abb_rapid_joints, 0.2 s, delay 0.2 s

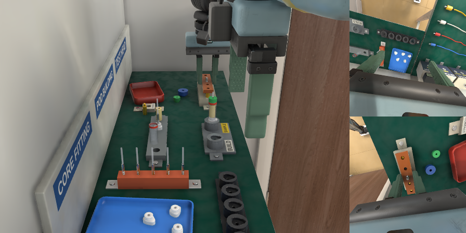R joints 77 66 -73 93 -103 78 -64, 465 -438 852, 0 0 -100, 100 -1 0, 26. L joints 100 22 -75 98 -96 102 -106, 469 71 1023, 0 0 -100, 0 100 0, 110. Torso joints 467. Base. Camera 553 461 1206, 0 -89 -46, -100 1 -1
T_ROB_R: MoveAbsJ [76.9,66.0,-73.0,92.6,-102.9,78.5,-63.5], vmax, fine, tool0;
T_ROB_R: g_MoveTo 25.5;
T_ROB_L: MoveAbsJ [100.3,22.4,-75.2,98.2,-96.1,102.5,-105.9], vmax, fine, tool0;
T_ROB_L: g_MoveTo 110.0;
Set_torso [466.9];
Set_base [0.0,0.0,0.0];

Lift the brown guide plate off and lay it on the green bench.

T_ROB_R: MoveAbsJ [80.6,67.1,-75.5,94.0,-101.4,79.1,-62.9], vmax, fine, tool0;
T_ROB_R: g_MoveTo 19.5;
T_ROB_L: MoveAbsJ [100.8,22.5,-75.0,98.5,-95.9,102.8,-105.6], vmax, fine, tool0;
Set_torso [464.8];
Set_base [-0.1,-0.1,0.0];
